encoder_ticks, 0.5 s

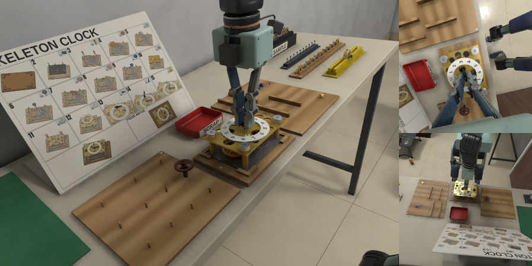R joints -21 27 -25 120 18 38 74, 443 -1 80, 0 0 -100, -100 1 0, 10. Torso joints 343. Base. Camera 130 451 396, 60 -60 -53, -75 -65 -11
1804,2350,1759,3409,2255,2475,2895,10,343,0,0,2048

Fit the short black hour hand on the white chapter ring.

1809,2362,1766,3411,2264,2462,2889,8,343,0,0,2048
